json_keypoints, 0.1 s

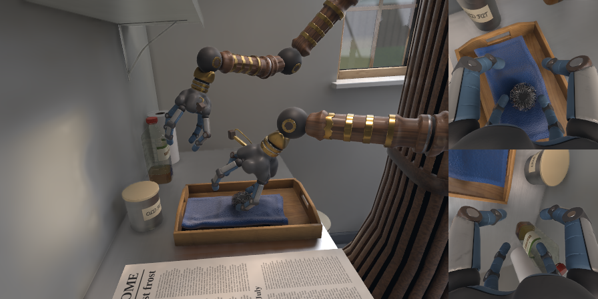R 740 131 209, 37 19 -91, 89 -34 30, 100, tips 0 -60 179, 60 0 179, 0 60 179, -60 0 179. L 543 233 87, 61 -10 -79, 44 -79 44, 111, tips 0 65 179, 64 0 179, 0 -66 178, -66 0 179. Camera 403 911 504, 22 -90 -38, -98 -21 -6
{"right": {"points": [695.5, 108.2, 318.3, 686.8, 151.6, 191.6, 794.0, 110.7, 227.3], "thumb": [0.0, -60.0, 179.2], "index": [59.9, 0.2, 179.3], "middle": [0.1, 59.7, 179.0], "ring": [-59.7, 0.0, 179.0]}, "left": {"points": [470.3, 244.8, 182.1, 571.8, 181.2, 116.0, 514.1, 284.3, 58.6], "thumb": [0.0, 64.7, 179.1], "index": [64.2, 0.0, 178.7], "middle": [-0.3, -66.3, 178.5], "ring": [-66.4, -0.3, 178.6]}}

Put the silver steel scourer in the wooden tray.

{"right": {"points": [695.6, 108.0, 318.2, 686.9, 151.6, 191.5, 794.2, 110.6, 227.2], "thumb": [0.0, -60.1, 179.1], "index": [60.0, 0.2, 179.2], "middle": [0.1, 59.8, 179.0], "ring": [-59.8, 0.0, 179.0]}, "left": {"points": [468.1, 245.1, 205.8, 569.4, 181.8, 139.5, 512.1, 284.3, 82.5], "thumb": [0.0, 65.0, 179.1], "index": [64.7, 0.0, 178.7], "middle": [0.0, -65.3, 178.6], "ring": [-65.5, 0.0, 178.7]}}
